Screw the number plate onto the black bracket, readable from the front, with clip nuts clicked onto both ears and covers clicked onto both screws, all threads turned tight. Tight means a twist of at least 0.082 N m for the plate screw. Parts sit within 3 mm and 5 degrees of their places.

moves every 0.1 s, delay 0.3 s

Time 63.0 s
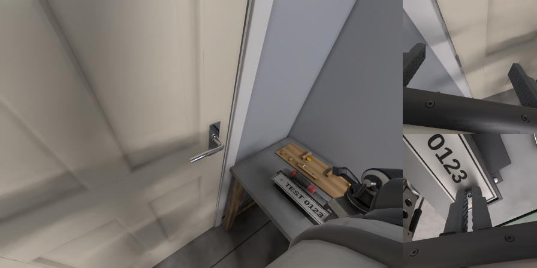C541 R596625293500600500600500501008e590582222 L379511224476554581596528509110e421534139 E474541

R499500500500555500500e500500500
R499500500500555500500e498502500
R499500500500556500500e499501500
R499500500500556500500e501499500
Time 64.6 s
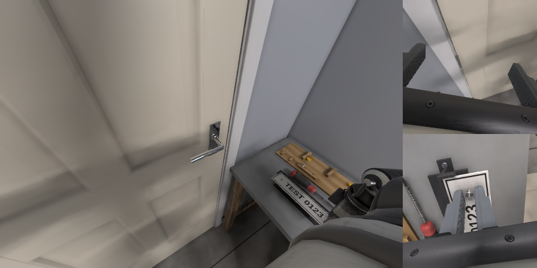C541 R596625293500600500417500444015e589584222 L379511224476554581596528509110e421534139 E474541

R500500500500445500500
R500500500500445500500e514482499
R500500500500445501500e504495500
R500500500500445500500e498502500
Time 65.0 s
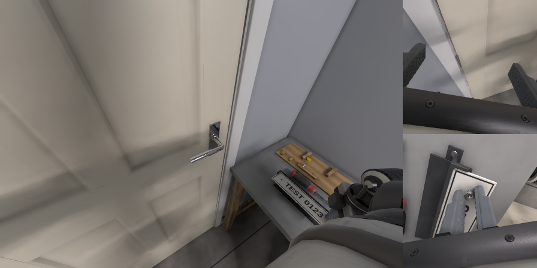C541 R597625293500600500476500403015e599573221 L379511224476554581596528509110e421534139 E474541

R500500500500445500500e497504500
R500500500500445500500e499501500
R500500500500445500500e499501500
R500500500500444500500e501499500
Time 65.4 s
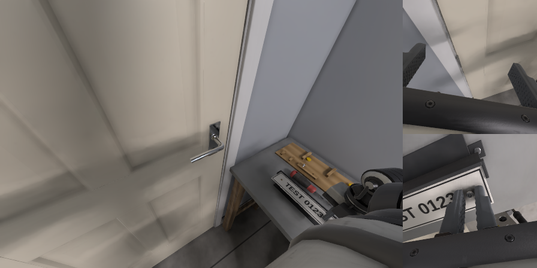C541 R596625293500600500556500417015e599573221 L379511224476554581596528509110e421534139 E474541

R500500500500445500500e500499500
R500500500500445500500e501498500
R500500500500445500500e500500500
R500500500500445500500e499502500
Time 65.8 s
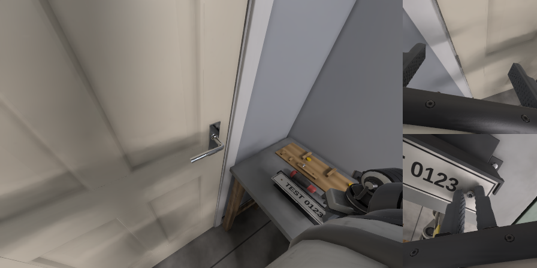C541 R596625293500600500599500485015e599572221 L379511224476554581596528509110e421534139 E474541

R500500500500445500500e499500500
R500500500500445500500e498501500
R500500500499444500500e501499500
R500500500499444500500e502499501
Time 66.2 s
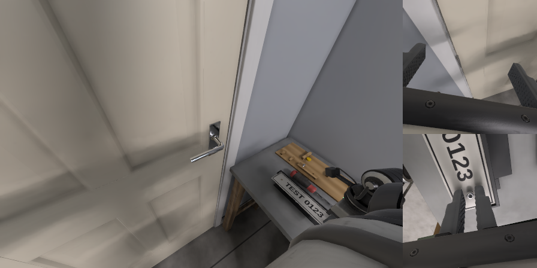C541 R596625293500600500578499562015e599572220 L379511224476554581596528509110e421533139 E474541

R500500500500445501500e501499500
R500500500500445501500e500500499
R500500500500445500500e499501500
R500500500500445500500e500500500
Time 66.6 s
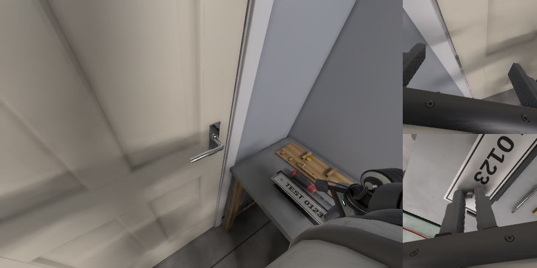C541 R596625293500600500506500600015e600572220 L379511224476554581596528509110e421534138 E474541

R500500500500445500500e499501500
R500500500500445500500e504495500
R500500500500448500500e511486501
R500500500500467500500
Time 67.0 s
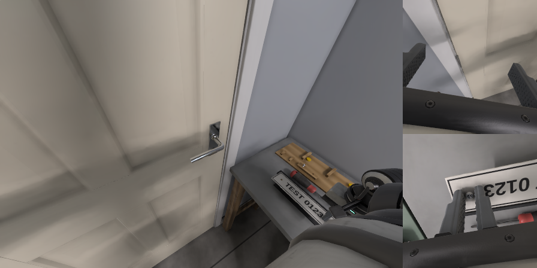C541 R596625293500600500431500572015e599572220 L379511224476554581596528509110e421534139 E474541

hold
hold
R500500500500500500485
hold
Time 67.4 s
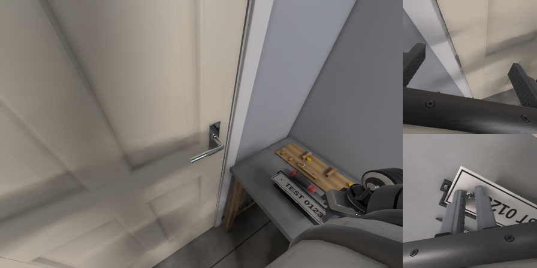C541 R596625293500600500405500530015e603568221 L379511224476554581596528509110e421534139 E474541

hold
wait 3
R499500500500523500500
R499500500500546500500e481524500
R500500500500555500500
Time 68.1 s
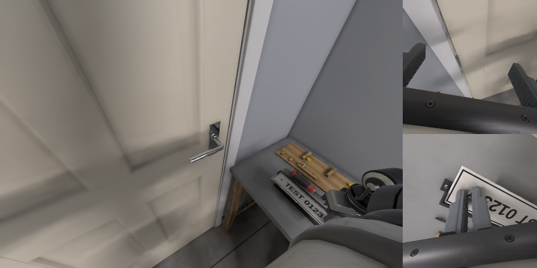C541 R597625292500600500405500530008e603568221 L379511224476554581596528509110e421534139 E474541

R500500500500556500500e475529503
R500500500500556500500
R499500500500555500500e486515503
R499500500500555500500e497502500
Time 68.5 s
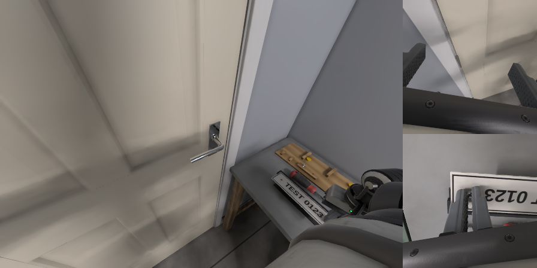C541 R597625292500600500442500582008e594579221 L379511224476554581596528509110e421534139 E474541

R500500500500555500500e501498499
R500500500500555500500e502498499
R500500500500555500500e500501500
R500500500500555500500e498502500
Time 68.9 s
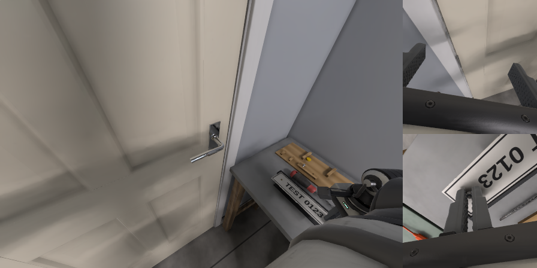C541 R596625293500600500521500598008e590582222 L379511224476554581596528509110e421534138 E474541

R500500500500555499500e499501500
R500500500500555499500e501499499
R499500500500555500500e502498499
R499500500500555500500e501499499
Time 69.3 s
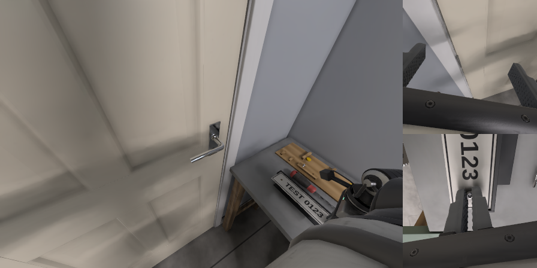C541 R597625293500600500586500550008e590583222 L379511224476554581596528509110e421534138 E474541

R499500500500555500500e498502500
R499500500500556500500e498502500
R499500500500556500500e500500499
R499500500500555500500e502498499
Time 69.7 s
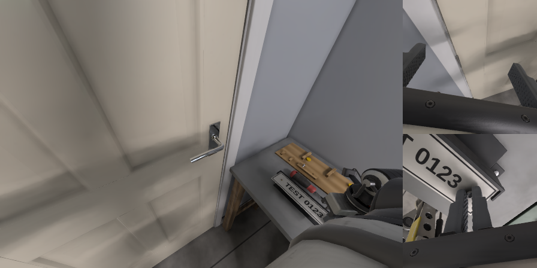C541 R596625293500600500596500471008e590583222 L379511224476554581596528509110e421534139 E474541

R499500500500555500500e502498499
R499500500500555500500e502499499
R499500500500555500500e498503500
R499500500500555500500e497503501
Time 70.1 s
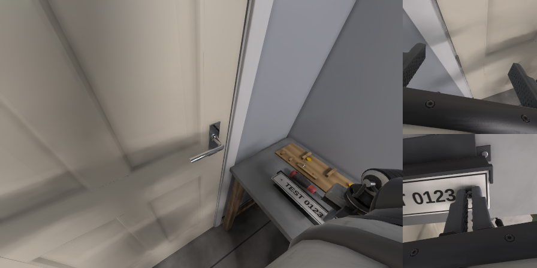C541 R597625293500600500543500410008e591582222 L379511224476554581596528509110e421534139 E474541

R499500500500555500500e499500500
R499500500500555500500e498501500
R499500500500552500510e499501500
R499500500500533500507
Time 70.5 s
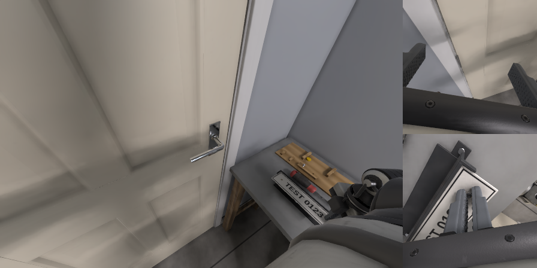C541 R597625293500600500462500407008e590583222 L379511224476554581596528509110e420533139 E474541

R500500500500508500500
R500500500500478500500e513487497
R500500500500456500500
R500500500500447500500
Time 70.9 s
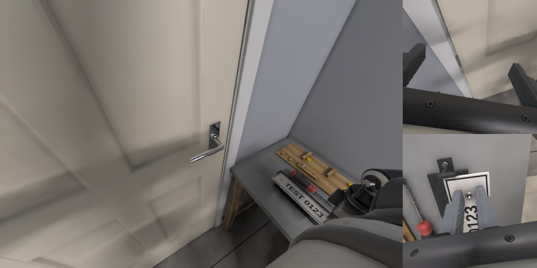C541 R596625292500600500417500445015e590583222 L379511224476554581596528509110e421534139 E474541

R500500500500445500500e518479499
R500500500500445500500e507491500
R500500500500445501500e502497500
R501500500500445500500e500499500
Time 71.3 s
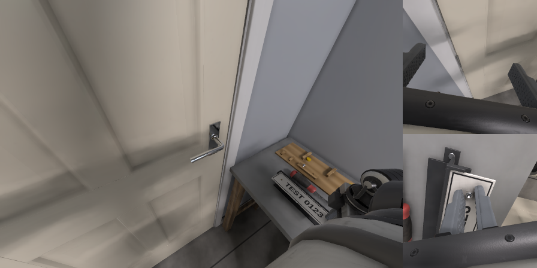C541 R596625292500600500466500406015e599573221 L379511224476554581596528509110e421534139 E474541

R501500500500445500500e501499500
R500500500500445500500e500500500
R500500500500445500500e499501500
R500499500500445500500e499500500
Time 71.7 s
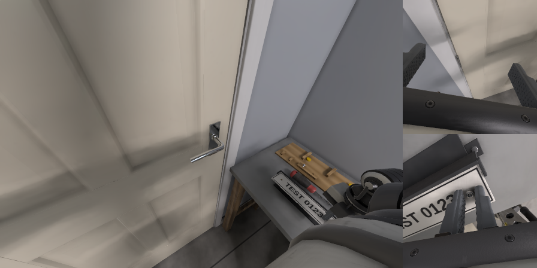C541 R596625292500600500547500411015e600572221 L379511224477554581596528509110e421534139 E474541

R500500500500444500500e499501500
R500500500500444500500e497503500
R500500500500445500500e500500500
R500500500500445500500e501499500
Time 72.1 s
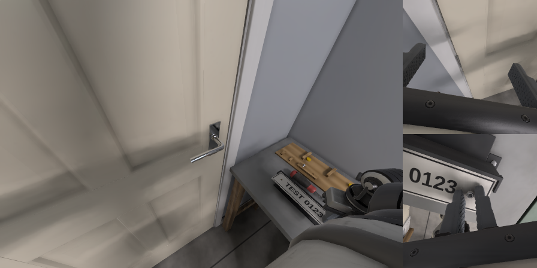C541 R596625292500600500597500475015e599572220 L379511224477554581596528509110e421534139 E474541

R500500500500445500500e501499500
R500500500500445501500e500500500
R500500500499445500500e499501501
R500500500500445500500e499500501
